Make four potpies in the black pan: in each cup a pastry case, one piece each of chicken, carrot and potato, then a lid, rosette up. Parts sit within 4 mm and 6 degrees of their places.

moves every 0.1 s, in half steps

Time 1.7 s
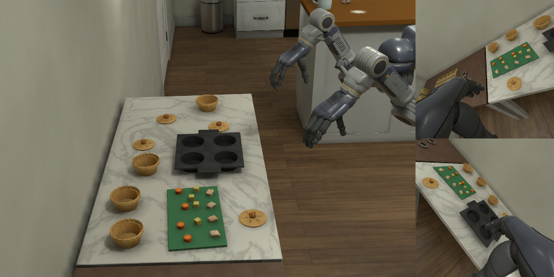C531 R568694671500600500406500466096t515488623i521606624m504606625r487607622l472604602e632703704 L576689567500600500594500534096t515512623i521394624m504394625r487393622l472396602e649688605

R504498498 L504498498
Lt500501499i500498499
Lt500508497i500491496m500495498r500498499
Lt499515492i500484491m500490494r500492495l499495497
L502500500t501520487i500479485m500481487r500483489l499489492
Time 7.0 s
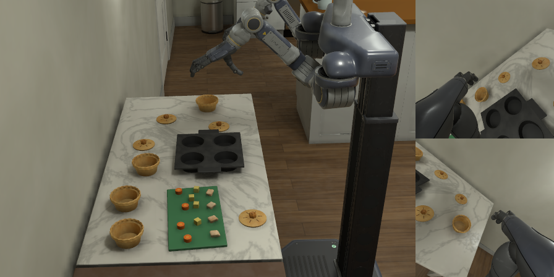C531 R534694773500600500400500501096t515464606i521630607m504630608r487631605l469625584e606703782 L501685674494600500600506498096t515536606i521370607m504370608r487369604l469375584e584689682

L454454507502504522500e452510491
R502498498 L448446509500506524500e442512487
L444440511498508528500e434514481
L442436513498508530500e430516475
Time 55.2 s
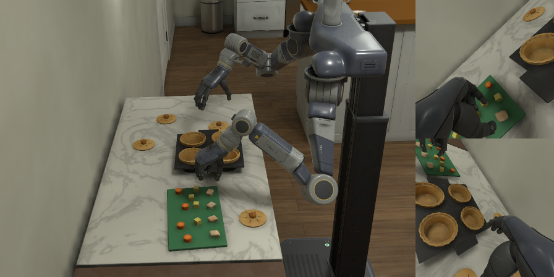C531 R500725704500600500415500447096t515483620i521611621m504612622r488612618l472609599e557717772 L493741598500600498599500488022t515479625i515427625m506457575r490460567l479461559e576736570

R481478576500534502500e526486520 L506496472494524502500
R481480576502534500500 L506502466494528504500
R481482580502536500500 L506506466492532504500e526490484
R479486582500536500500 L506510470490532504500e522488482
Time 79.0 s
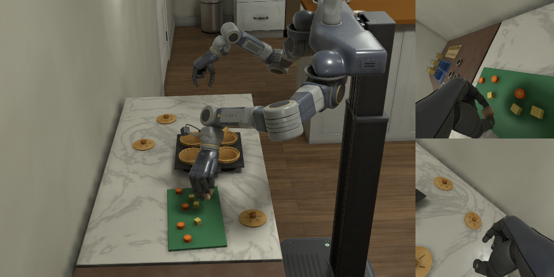C531 R489723744500600501400500501021t515521625i516572625m506543574r490540566l479539560e571716777 L489742579515598491553500585008t515470624i516438626m507456568r490459561l479460555e543665549

L487488582500538500500e462494529
L489490580500536500500e462494531
L489490580500536500500
L489492580502538500500
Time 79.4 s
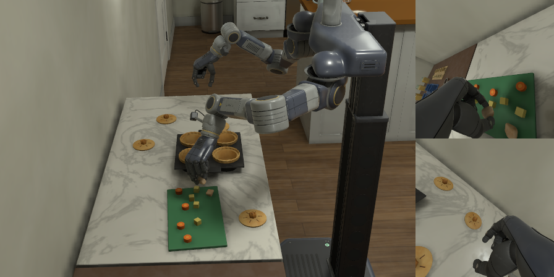C531 R489723744500600500400500501021t515521625i516572625m506543574r490540566l479539560e571716778 L486739597512598486575500566008t515470624i516438626m507456568r490459561l479460555e535664555

L489494582502538500500
L489496582500536500500e463500537
L489498582500536500500e463494543
L487500584500538500500
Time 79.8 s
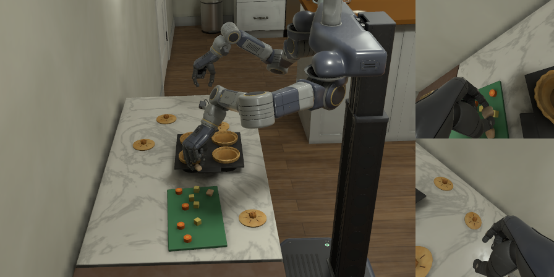C531 R489723744500600500400500501021t515521625i516572625m506543574r490540566l479539560e571716778 L483739615508598484591500542008t515470624i516438626m507456568r490459561l479460555e527664564

L487504588502538500500
L487508592502538502500e465514547
L489514588502536502500e467512550
L489524580500532500500e469516552
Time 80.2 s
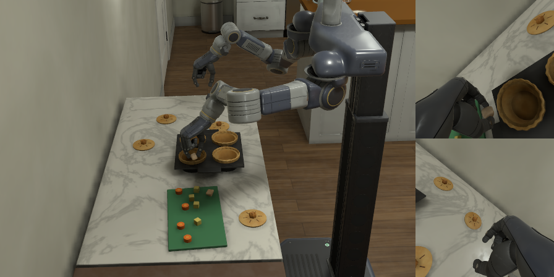C531 R489723744500600500400500501021t515521625i516572625m506543574r490540566l479539560e571716778 L480741635503598483599500514008t515470624i516438626m507456568r490459561l479460555e519666574

L491534560500524500500
L496542532502516500500
L500546508502510500500
L502538496
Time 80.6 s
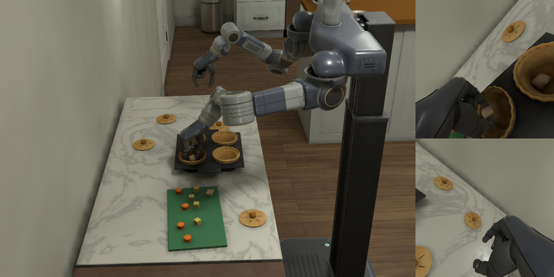C531 R489724744500600500400500501021t515521625i516572625m506543574r490540566l479539560e571716778 L478750644501598482600499501008t515471624i516438626m507456568r490459561l479460555e516672580

L502524494
L502510496
hold
L502498498
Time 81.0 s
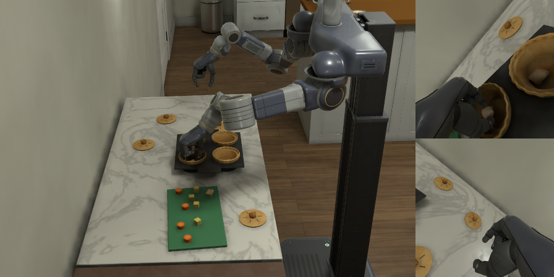C531 R489723744500600500400500501021t515521625i516572625m506543574r490540566l479539560e571716778 L478753644500598482600500500008t515470624i516438626m507456568r490459561l479460555e516675579

Le500494502
hold
hold
L502500500t500497499i500502499
Lt500499500i500501500
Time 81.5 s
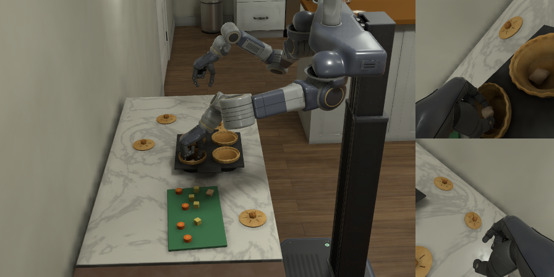C531 R489723744500600500400500501021t515521625i516572625m506543574r490540566l479539560e571716778 L478753644501598483600500500009t515471624i516438626m507456568r490459561l479460555e516674579

L502500498t500502500i500499500
L502498498t500503500i500497500
L502484502t500504500i500496500
L502466504t500502500i500495500m500500502r500500501l500500501
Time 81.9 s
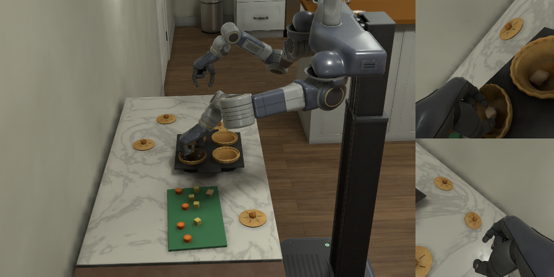C531 R489723744500600500400500501021t515521625i516572625m506543574r490540566l479539560e571716778 L478751644501598483600499500014t515474624i516434626m507456568r490459561l479460555e516673579

L504454500502500502500i499497500r500500502l500501502
L508450490506502502500m500500502r500501503l501501503e514470478
L515456462510502502500m500500502r500501503e533468446
L525466432516502502500m500500502r500500502l500500502e561480409
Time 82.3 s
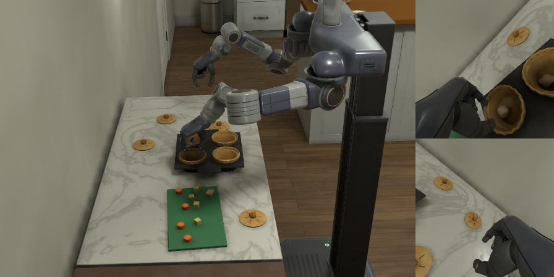C531 R489724744500600500400500501021t515521625i516572625m506543574r490540566l479539560e571716778 L480741639499599488600501499015t515474624i515432626m507456571r490460564l479461558e520667573

L531480410520504504500m500500502r500500502l500500502e590490385
L533490400524506504500i500501500m500500502e618496380
L537502397524506504500m499500502e634502394
L535508397524504504500e649502408
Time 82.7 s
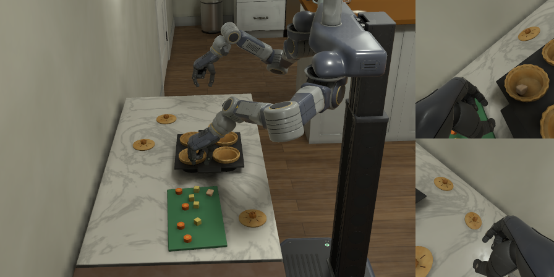C531 R489723744500600500400500501021t515521625i516572625m506543574r490540566l479539560e571716778 L487740618496600506600504495015t515474624i515433626m506456573r490460566l479461559e545666548

L533516404524504504500m500500501e645502434
L531522410522504504500m500500501e629496458
L525526426518504504500e592492481
L517528444514502504500
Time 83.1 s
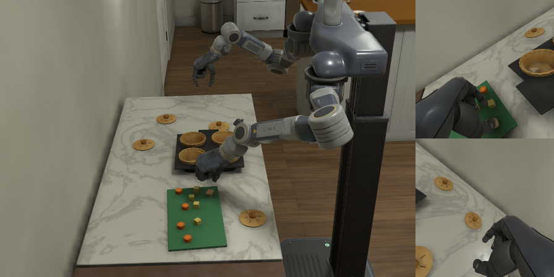C531 R490723744500600500400500501021t515521625i516572625m506543574r490540566l479539560e571716778 L493745600493598521599508493015t515474624i515433626m506457574r490460566l479461559e572665538

L512530468508500502500
L506526486506500500500
L502516496
hold
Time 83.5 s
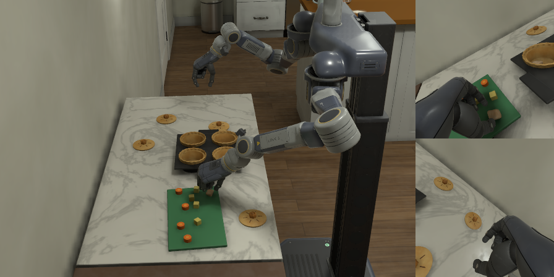C531 R489723744500600500400500501021t515521625i516572625m506543574r490540566l479539560e571716778 L493750597493597525599509494015t515474624i515433626m506457574r490460566l479461559e577667537

hold
hold
L502510504t500505500i500495500
L500522506
L500524506
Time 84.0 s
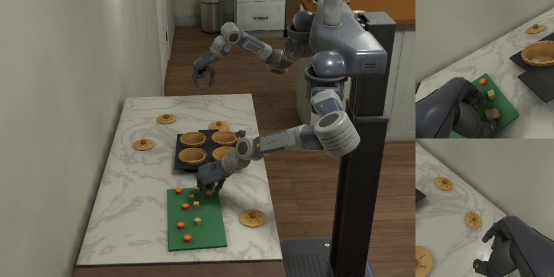C531 R489723744500600500400500501021t515521625i516572625m506543574r490540566l479539560e571716778 L493752598493597525599509494020t515478625i515429626m506456574r490460566l479461559e576671537

L500520506
L502512502
hold
hold
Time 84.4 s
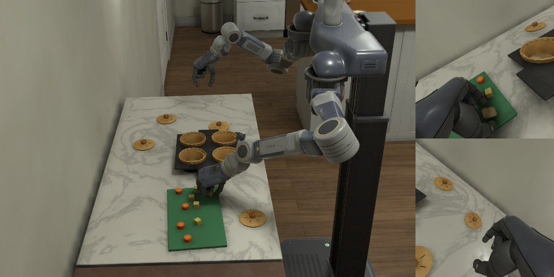C531 R490723744500600500400500501021t515521625i516572625m506543574r490540566l479539560e571716778 L493755599493597525599509493021t515478624i515428626m506456574r490460566l479461559e576675537

hold
Lt500491500i500510499
Lt500488500i501514500
Lt500487500i501513500
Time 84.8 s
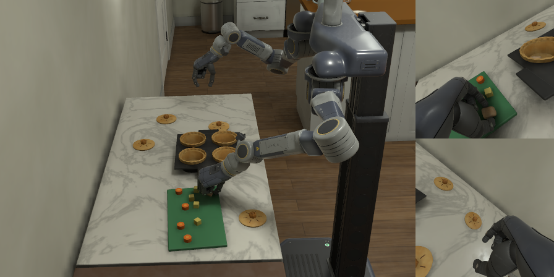C531 R490723744500600500400500501021t515521625i516572625m506543574r490540566l479539560e571716778 L493755599494597525599508493009t516471625i516437626m506456574r490460566l479461559e576674537

Lt499493500i500506500
Lt499498499i500504498
Lt500494498i501508497m500500497r500499498l500500498
L502496498498500502500r500500497l501500497
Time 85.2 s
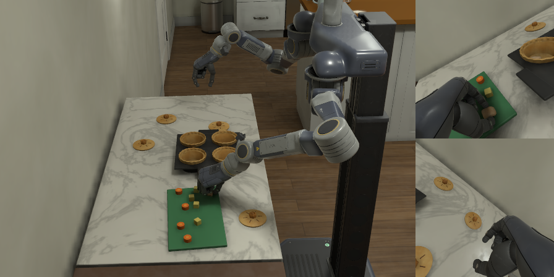C531 R489723744500600500400500501021t515521625i516572625m506543574r490540566l479539560e571716778 L493755599494597525599508493008t516471625i515439626m506456573r490459565l479461558e576675537

L504480498t500492498i501509498m500500497
L510462514494500500500t500491498m500500497r500500497l501499497
L521452540488498500500t500494499i501506499m500500497r500500497
L527454566484496500500t500495499m500500497e468520504
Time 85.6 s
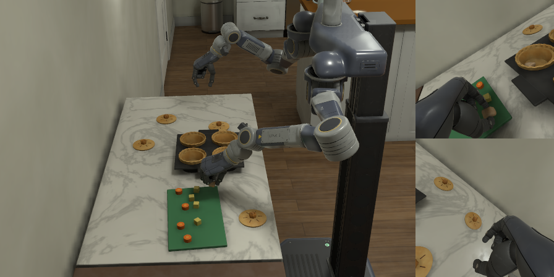C531 R489723744500600500400500501021t515521625i516572625m506543574r490540566l479539560e571716778 L496747604493598518599508494008t515471625i515439626m506456569r490460561l479460555e577673537

L529462586480494500500r500499498l500499499e426534511
L531472596476494500500e380544532
L531480600474494500500t500494498i501506498e343540558
L531488600474494502500t500493498i501507498m500500499e325536593
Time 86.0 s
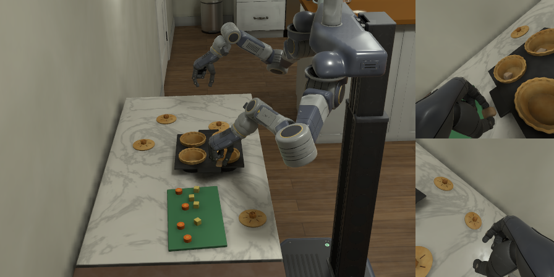C531 R489723744500600501400500501021t515521625i516572625m506543574r490540566l479539560e571716778 L503741625492600500600508497008t515471624i516439626m506456568r490459560l479459554e552681544

L531498600476494502500t501492498l500500499e330534624
L531508590478494500500i501508497m500500498r499499498
L525518574482496500500m500500498
L519530550486498500500l500500499
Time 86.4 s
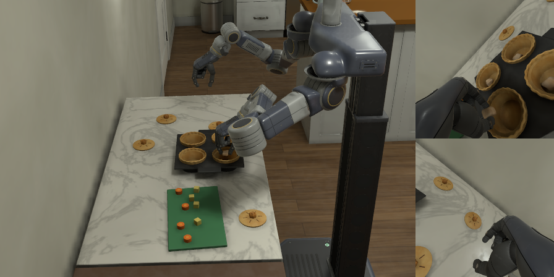C531 R489724744500600500400500501021t515521625i516572625m506543574r490540566l479539560e571716778 L508744643491599486600509499008t516471624i516440626m506456566r490458558l478459553e523690571

L510542522492498500500t500493498i501507498
L502542504496498500500t500495499i501505499e494516518
L500536496m500500501r500500501l501500501e500506502
L500524494m500500502
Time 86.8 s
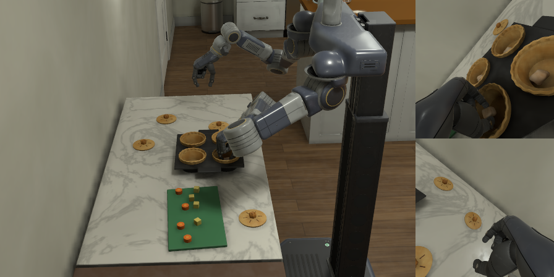C531 R489723744500600500400500501021t515521625i516572625m506543574r490540566l479539560e571716778 L508753644492598482600509500008t516471624i516439626m506456566r490458559l479459553e520694578

L500510496r500501502
hold
hold
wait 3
L502498496
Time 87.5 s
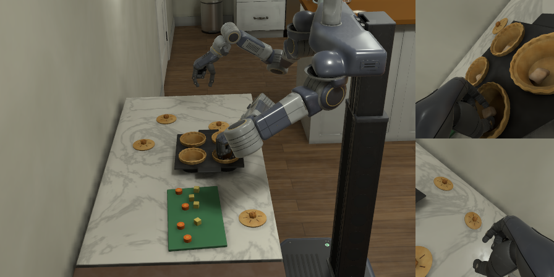C531 R489723744500600500400500501021t515521625i516572625m506543574r490540566l479539560e571716778 L508753644491598483600509500008t516471624i516439626m506456567r490459560l479459554e520694578

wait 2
L502500500
hold
Lt500497499i500503499
L502500498t499500500i500501500
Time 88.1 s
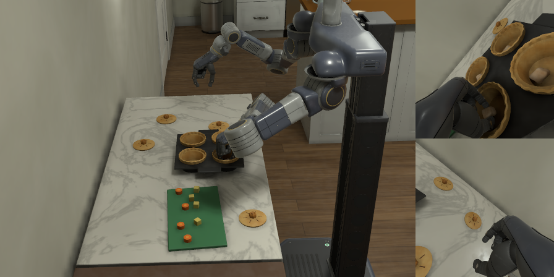C531 R489723744500600500400500501021t515521625i516572625m506543574r490540566l479539560e571716778 L508753643491598482600509500009t516471624i516439626m506456567r490459560l479459554e520694577

L502502498t500502500i500498500
Lt500503500i500497500
L504492500t501504500i500496500
L504476504i499495500
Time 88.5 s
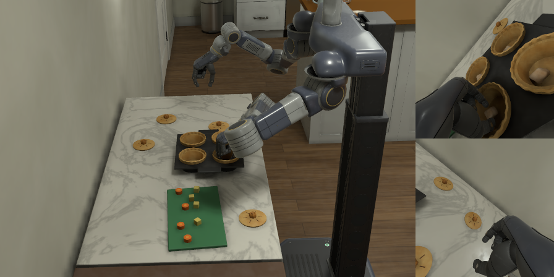C531 R489723744500600500400500501021t515521625i516572625m506543574r490540566l479539560e571716778 L508752644492598483600509500014t516474624i516435626m506456567r490459560l479459554e520694577

L504462504t500502500m500500501l500500501
L500454500502498500500t499499500m500501503r500500502
L488454486506492500500m500501504r500502503l500500502e506480478
L469460464510486502500m500501504r500502503e521474450
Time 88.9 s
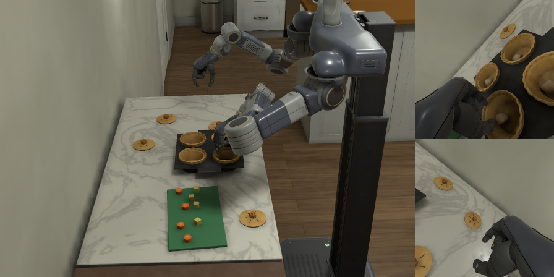C531 R489724744500600500400500501021t515521625i516572625m506543574r490540566l479539560e571716778 L506743642492599485600509505015t515474624i515432626m506457571r490460562l478459555e520691576

L451470443514482502500m500500502r500501503l500500502
L441482429518478502500i500501499m500500502
L435492423520476502500m500499502l500500502
L433498423520474502500r500499502e569500433
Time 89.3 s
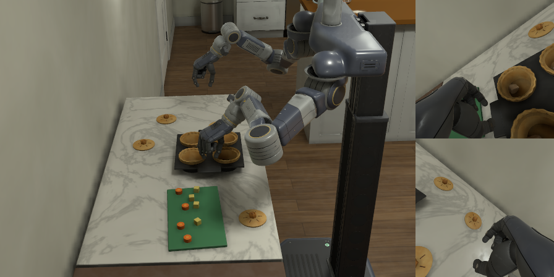C531 R489723744500600500400500501021t515521625i516572625m506543574r490540566l479539560e571716778 L492739627493600498597508523014t515474624i515433625m507457573r490460565l478459558e533689559

L433504423520474502500e563504449
L433508425520474504500l500501501e559512457
L437516427520474502500e550520471
L439520431518476502500e538522483
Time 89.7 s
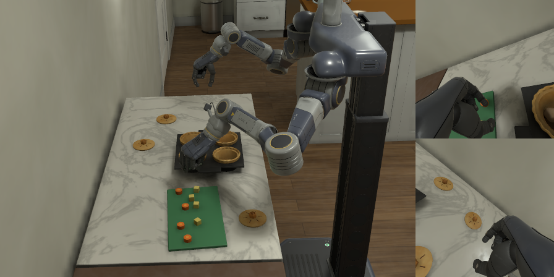C531 R489723744500600500400500501021t515521625i516572625m506543574r490540566l479539560e571716778 L477742611491599511590503542014t515474624i515433625m507456574r490460566l478460559e546691549

L447524443514480504500l501501501e524518492
L457528457512486502500
L470528470508490502500
L484526486506492502500
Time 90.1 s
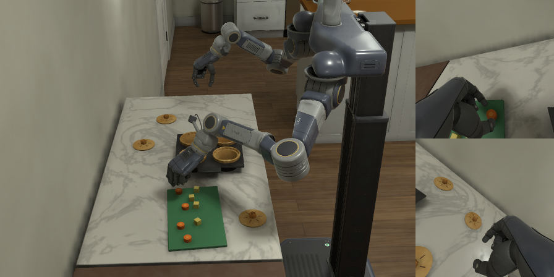C531 R489723744500600500400500501021t515521625i516572625m506543574r490540566l479539560e571716778 L468748603489598518586500552014t515474624i515433625m507456574r490460566l479461560e550696548

L494520496
hold
L502500500
hold
hold
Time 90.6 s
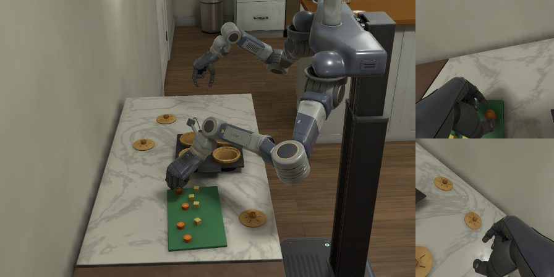C531 R489723744500600500400500501021t515521625i516572625m506543574r490540566l479539560e571716778 L468750603488597519585500553014t515474624i515433625m507456574r490460566l479461560e550698549

L502508498t500504500i500496500
L502518498500498500500
L502522500t500503500
L502518502
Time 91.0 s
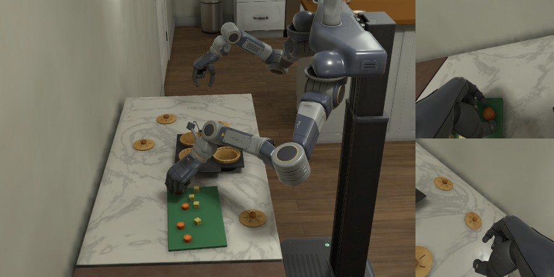C531 R489723744500600500400500501021t515521625i516572625m506543574r490540566l479539560e571716778 L468754603488597519585500553020t515478624i515429625m506456574r490460566l479461560e551700549

L502510500
hold
L502500500
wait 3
Lt500491500i500507500
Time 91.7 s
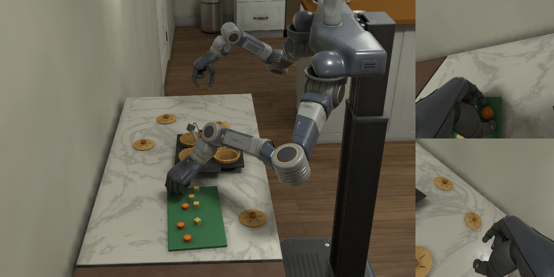C531 R489723744500600500400500501021t515521625i516572625m506543574r490540566l479539560e571716778 L468755603488597519585500553020t515477624i515429625m506456574r490460566l479461560e551701550

L502498500t500487500i500511500
Lt500488500i500511500
Lt500497499i500502499
Lt501495498i501505498m500500498r500500498l500500498
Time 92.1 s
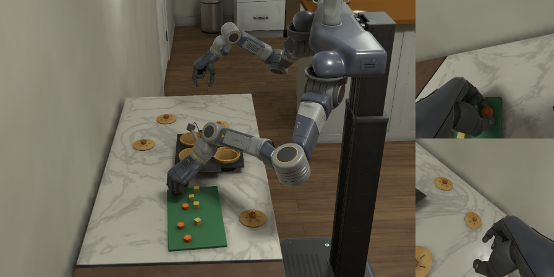C531 R489723744500600500400500501021t515521625i516572625m506543574r490540566l479539560e571716778 L468755603488597519585500553009t515470625i515435625m507456574r490460566l479461560e551700550

Lt501494498i501506498m500500497r500500497l501500497
L502490500t501492498i501507498m500500497
L506476502m500500497r500500497l501499497e496484496
L508464516500498500500m500500497r500500497e486482500
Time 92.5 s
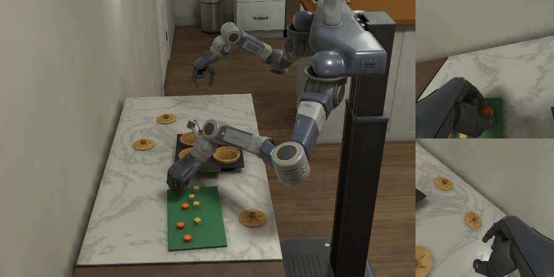C531 R489723744500600500400500501021t515521625i516572625m506543574r490540566l479539560e571716778 L468752603488597519584500554008t515469624i515436625m507456570r490460563l479460556e551699549

L513458542500494500500m500500497l500500498e466488514
L515460572500494500500m500500497r500500497l500500498e446494531
L515466590500492500500e431496547
L515474598500490500500m500500497r500499498l500499498e423500563
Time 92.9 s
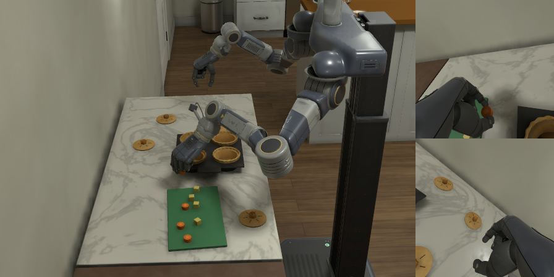C531 R489723744500600500400500501021t515521625i516572625m506543574r490540566l479539560e571716778 L471744620487597518581500558008t515469624i515436625m507456567r490460560l479460554e540697555

L515478602500490500500e421502575
L515484604500490500500e425504585
L515488604500490500500t500493498r500499499l500499499e431504593
L513492604500490500500e439504599
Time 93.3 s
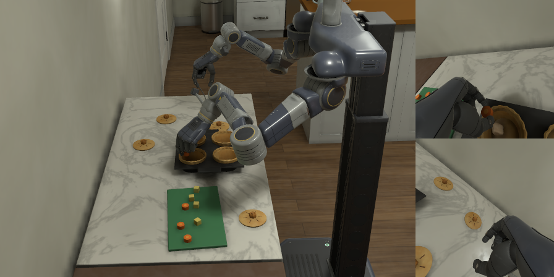C531 R489724744500600500400500501021t515521625i516572625m506543574r490540566l479539560e571716778 L474741643485597517576500565008t515469624i515436625m507456565r490459558l478459552e524698573

L513496602500490500500e449504605
L513500602500490500500e460502607
L511506602500490500500e470502610
L509512596502492500500e480502606
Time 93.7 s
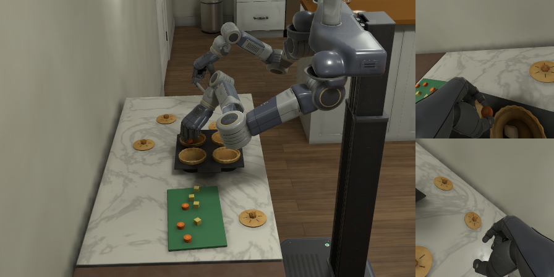C531 R489723744500600500400500501021t515521625i516572625m506543574r490540566l479539560e571716778 L476742666484598515571500570008t515469624i515436625m507456565r490458558l478459552e514698597

L507520586502494500500e491506590
L503528564500494502500e499510570
L501538538e505514544
L498540518502498500500e506516522
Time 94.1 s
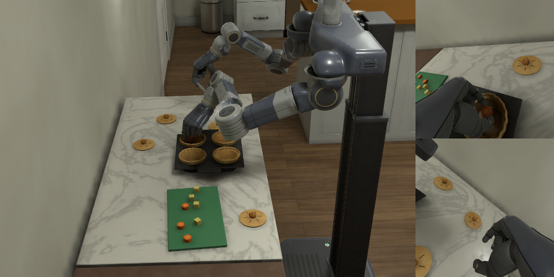C531 R489723744500600500400500501021t515521625i516572625m506543574r490540566l479539560e571716778 L476749678484598515568500573008t515469624i515436625m507456565r490458558l478459552e514700613

L496534506e504512510
L498522502
L500508500
hold
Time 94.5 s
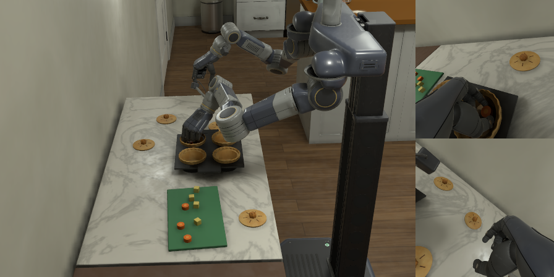C531 R489723744500600500400500501021t515521625i516572625m506543574r490540566l479539560e571716778 L475753679484597515568500573008t515469624i515436625m507456565r490458558l478459552e514702615

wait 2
L502500498t500497499i500504499
L502502498t501500500i500501500
Lt500501500i500498500
L502496498t500502500i500497500
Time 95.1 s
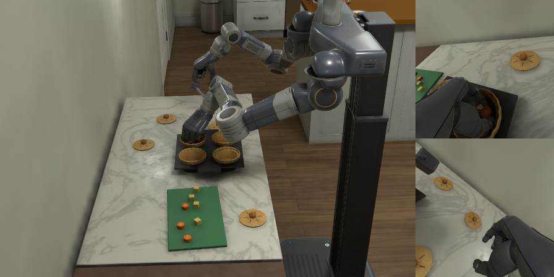C531 R489723744500600500400500501021t515521625i516572625m506543574r490540566l479539560e571716778 L475753679484597516568500573010t515470624i515435625m507456565r490458558l478459552e514702615

L504480494
L508464490
L510454480t500502500i500501500m500501504r500500502l500502502
L509450464t500502500i500501500m500500506r500500504l500502503
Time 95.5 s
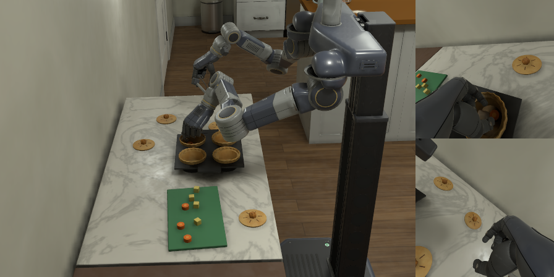C531 R489724744500600500400500501021t515521625i516572625m506543574r490540566l479539560e571716778 L477747677484597516568500573012t515472624i515433625m507456566r490458558l478459552e514701612

L507456436i500500501m500500506r500501503l500501502e497484442
L505466410500498500500i500499500m499500505r500500502l501501505e505490418
L500476394r500500502e515494406
L500484390500498500500r500500502e525500402
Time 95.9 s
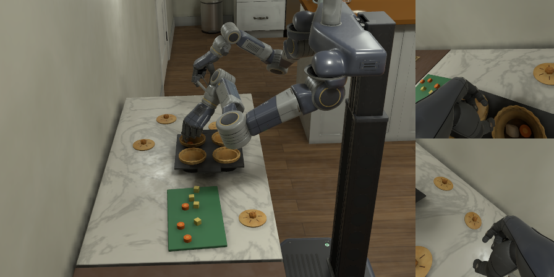C531 R489723744500600500400500501021t515521625i516572625m506543574r490540566l479539560e571716778 L477739659483597516567500574013t515473624i515433625m506457573r490459562l479461557e515698595

L500490390m500500502r500500502l500500502e533498402
L498494390498498500500r500500502e541498405
L496494388498496500500e549498407
L496498388r500500502e557498411
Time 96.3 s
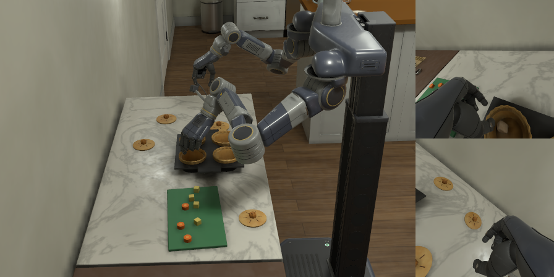C531 R489723744500600500400500501021t515521625i516572625m506543574r490540566l479539560e571716778 L476738635483597515566500575014t515473624i515432625m506457574r490459565l479461559e524698573

L496500390500498500500r500501501e565496415
L498502390500496500500e569494423
L496506390e573496431
L496506390500498500500e577496439
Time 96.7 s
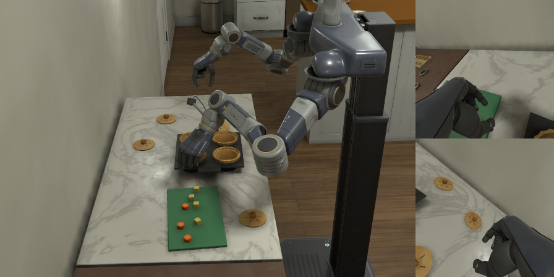C531 R489723744500600500400500501021t515521625i516572625m506543574r490540566l479539560e571716778 L475738610483597515564500576014t515473624i515432625m506457574r490460566l479461559e540697556

L496508390500498500500e577496449
L496510390500496500500e575496457
L494512390e572496465
L494514392e568496471
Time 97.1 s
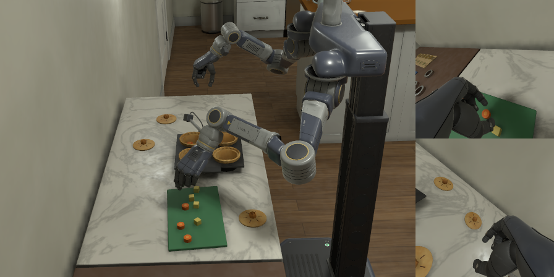C531 R489723744500600500400500501021t515521625i516572625m506543574r490540566l479539560e571716778 L474741586483597515563500578014t515473624i515432625m506457574r490460566l479461559e557696545

L495518396498498500500e558500479
L495520402e550502485
L493524416500498502500e536502491
L493524432
